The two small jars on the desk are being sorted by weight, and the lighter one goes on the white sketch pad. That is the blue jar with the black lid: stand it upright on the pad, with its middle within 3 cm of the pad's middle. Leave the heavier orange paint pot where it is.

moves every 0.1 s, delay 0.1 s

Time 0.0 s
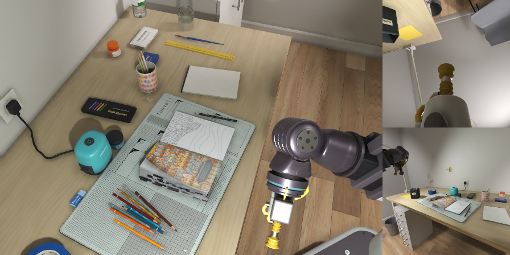C551 R534646302480566428595497470040e567623335

hold
R497501504
R492501509501501501500
R485503518502502503500
R479505526503503505500
R473507533506503506500
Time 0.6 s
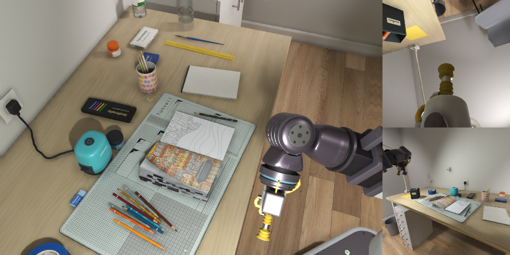C551 R530647307476567429595500468040e565624337

R469509537509502507500
R467511540512501508500
R467512541514501508500
R468512540516500508500
R469513538516498507500
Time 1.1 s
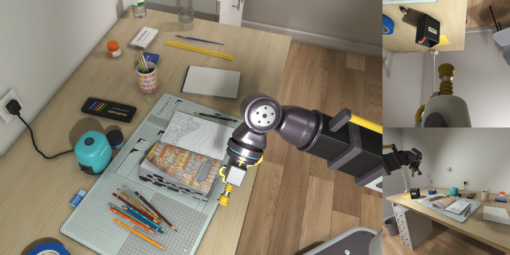C551 R513653328465575444593520468040e554624349

R471513536517497506500
R472513535518497505500
R473513533517496505500
R474513532517495504500
R474514532518495503500
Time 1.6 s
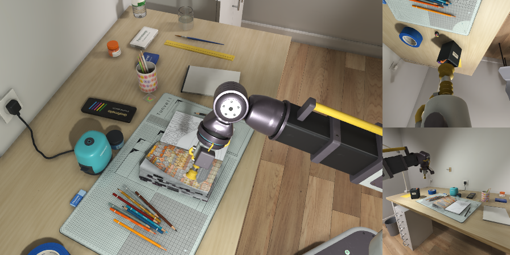C551 R497660346459585466591537483040e542625356

R474514532518495502500
R474514532517494501500
R474515533517493500500
R473516534517493500500
R472517534516492499500
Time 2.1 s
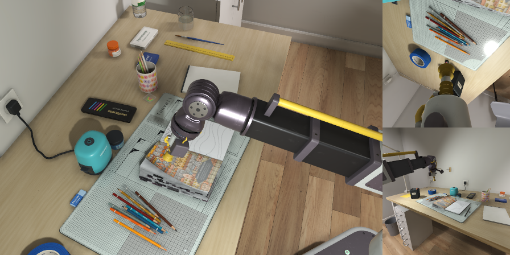C551 R483668364459591490591541507040e528629362

R471518535516491498500
R470519537515491498500
R469520538513491498500
R468521539512491498500
R469523538509491498500
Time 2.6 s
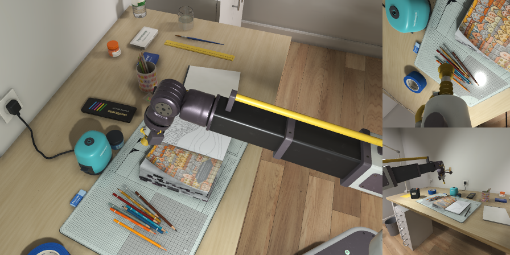C551 R466678383462592508589533532040e510636371

R469523537507491498500
R469524536506491498500
R469525535505491498500
R472525532503493499500
R475522527503495499500
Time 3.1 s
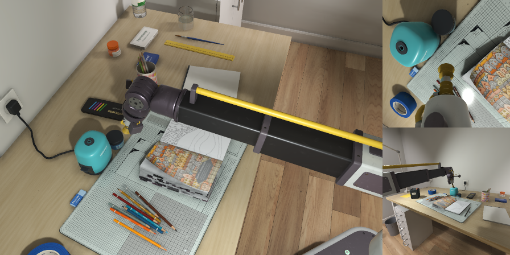C551 R450691403464592513583526550040e492647386

R482518519502497499500
R487513513501498500500
R494507506
R498503502501499500500
hold
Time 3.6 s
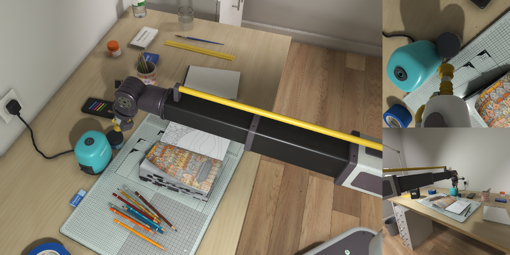C551 R442699410464592514581524554040e483655395

R500500499500500500500
hold
R499502501499500499500
R497505502498500496500
R494510504497500492500
R490514506496500489500
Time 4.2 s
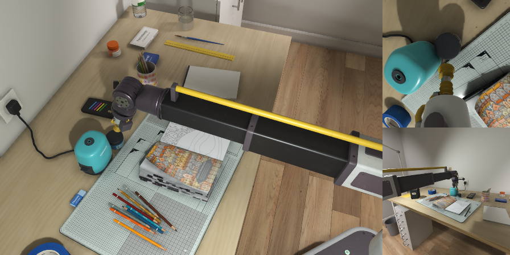C551 R441700411467594512581521554040e481656396

R489518508495500487500
R489521507494500485500
R491521505495500486500
R494519503496500489460
R498517502497500493500
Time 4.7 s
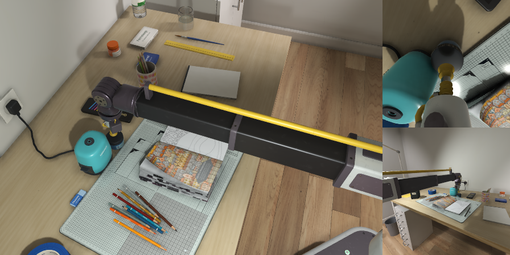C551 R436710414491600504585506553040e465662403

R499514501
R500509500
hold
hold
R500498500
R501491500
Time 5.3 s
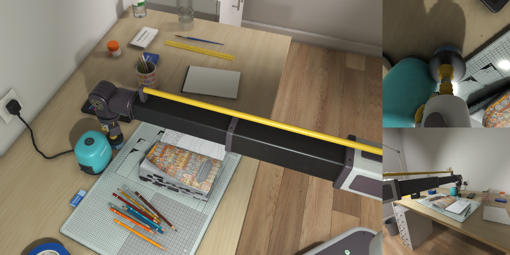C551 R435715414495600502585503553000e461666405

R502482502
R504477503
R504480504500501500500
R504487503
R502493502
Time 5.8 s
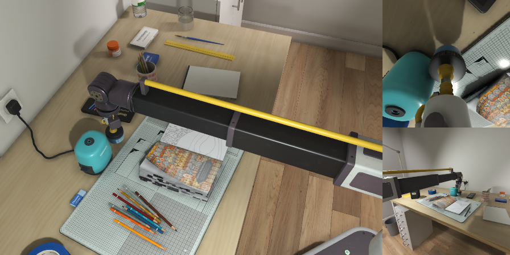C551 R437707415495600502585503552000e462659405

hold
hold
hold
R506499506500501500500
R513499512500502500500
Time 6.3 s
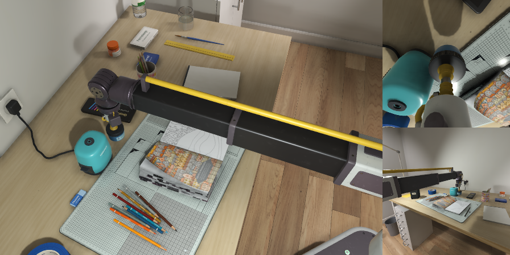C551 R437705416495600502585503552000e463658406

R523498520500502500500
R530498526501502500500
R537497532
R540498536
R541498538
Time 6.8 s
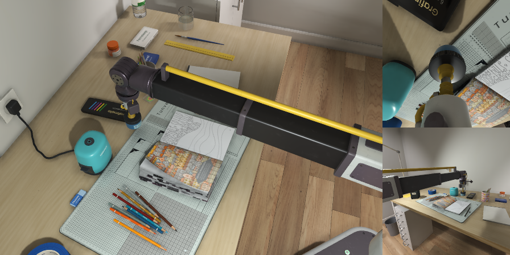C551 R452704429495600503587503549000e475657416

R542498539500499500500
R542498538501497500500
R542498537501497499500
R541498537501497499500
R542499538500497500500
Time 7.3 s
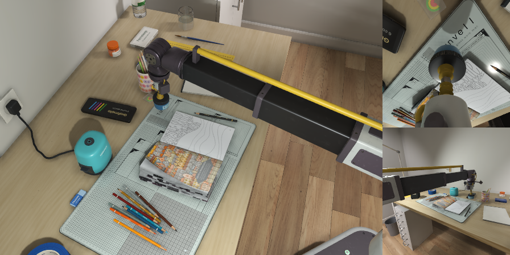C551 R474703450496600503585502552000e495656433

R543499538500497500500
R542499537
R542500537501498499500
R542501538
R541503537501501500500
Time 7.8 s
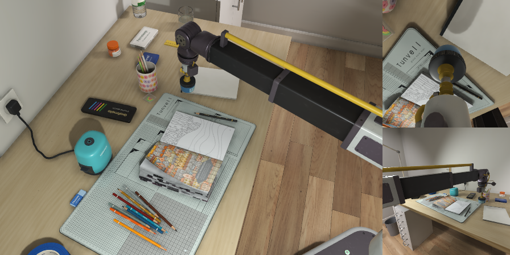C551 R497703470496600503583501556000e516656451

R539505536500502500500
R535508531500503500500
R528512525500503500500
R518515516
R508515508500501499500
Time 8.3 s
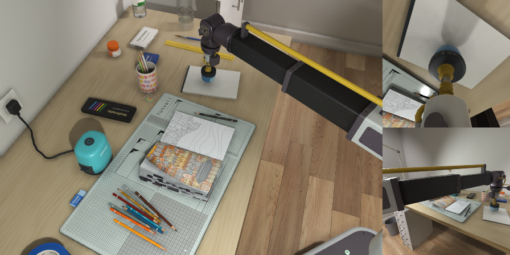C551 R515708487496600504585502553000e533659466

R503513503
R501510501
hold
hold
R500502499500500500530
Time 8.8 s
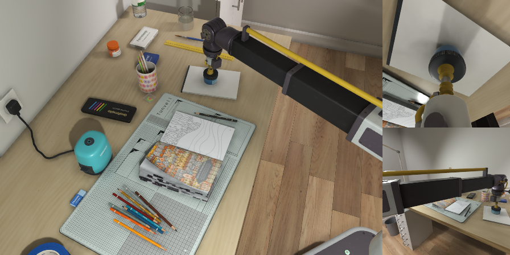C551 R516712488497600504585501552000e534664468

hold
hold
hold
hold
hold
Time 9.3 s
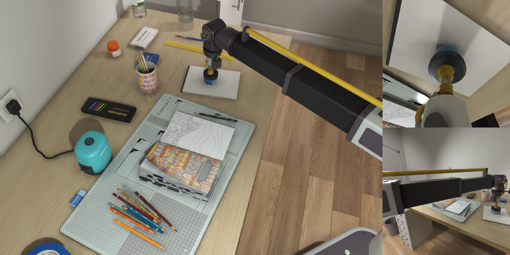C551 R516713488497600504585501552040e535664468

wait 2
R500497500501500501500
R500491499
R501483498503500502500
R504475496506500505500
R508470491508500508500
R512465487510500510500
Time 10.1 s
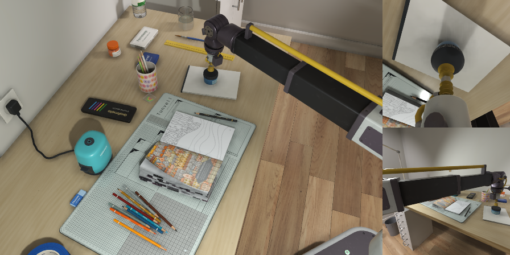C551 R517706487493599508585502552040e537659465

R513466486511500510500
R512470487510500508500
R509478490507500506500
R506485493505500505500
R503491496
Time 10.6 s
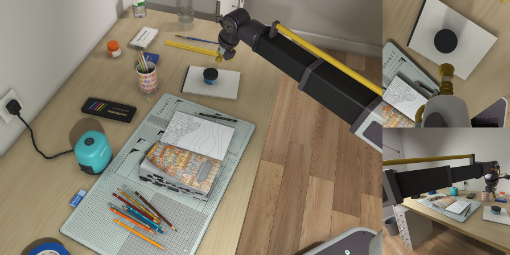C551 R523690481478594525585506553040e550647450

hold
hold
hold
R501500500
hold
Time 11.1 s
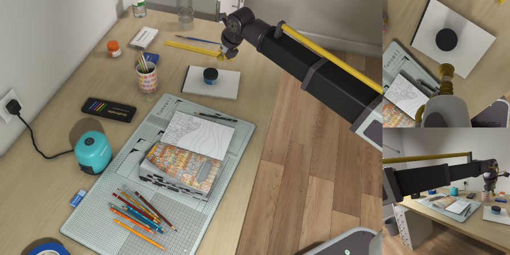C551 R524688480475593527584507553040e552645448

hold
hold
hold
hold
hold
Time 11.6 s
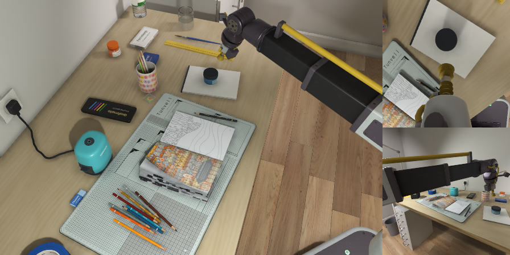C551 R524688480476593527584507553040e552645448

done
